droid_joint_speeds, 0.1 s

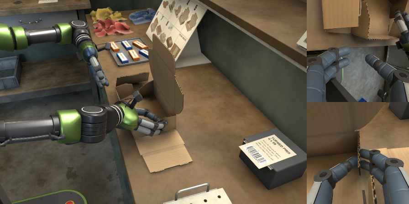R joints -12 -15 88 76 -30 22, 531 -100 38, 88 -1 -47, -1 -100 1, 0, tips 0 -4 143, 12 10 146, -12 9 147. L joints 22 -13 94 80 -101 67, 394 131 69, 25 -64 -73, -4 -76 65, 27, tips 0 22 145, 12 -22 146, -12 -22 146. Torso joints 757. Base. Camera 343 -656 554, 23 77 -60, 96 -29 0

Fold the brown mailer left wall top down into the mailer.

[0.00, 0.00, 0.00, 0.00, 0.00, 0.00, 1.00, 0.000, 0.000, 0.000, 0.000, 0.000, 0.000, 0.000, 0.000, 0.000, 0.16, 0.38, -0.21, -0.23, 0.13, 0.49, 0.86, 0.000, 0.126, 0.053, 0.000, -0.097, 0.030, 0.000, -0.095, 0.030, 0.000, 0.000, 0.000, 0.00]
